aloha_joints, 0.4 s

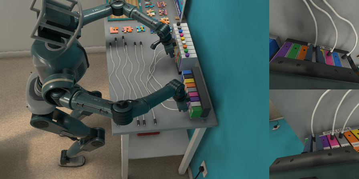R joints 105 34 -114 71 -85 63 -144, 642 -243 54, 34 0 -94, -1 100 0, 11. L joints 96 22 -99 67 84 -72 47, 644 132 54, 34 0 -94, -1 100 -1, 11. Torso joints 262. Base. Camera 260 -1014 1348, 9 57 -81, 99 -11 3
[1.680, 0.384, -1.728, 1.166, 1.458, -1.255, 0.826, 0.10, 1.827, 0.590, -1.989, 1.231, -1.481, 1.102, -2.519, 0.10, 0.262, 0.000, 0.000, 0.000]

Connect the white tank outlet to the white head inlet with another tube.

[1.664, 0.350, -1.724, 1.085, 1.440, -1.226, 0.785, 0.00, 1.799, 0.555, -1.978, 1.151, -1.485, 1.074, -2.553, 0.00, 0.262, 0.000, 0.000, 0.000]
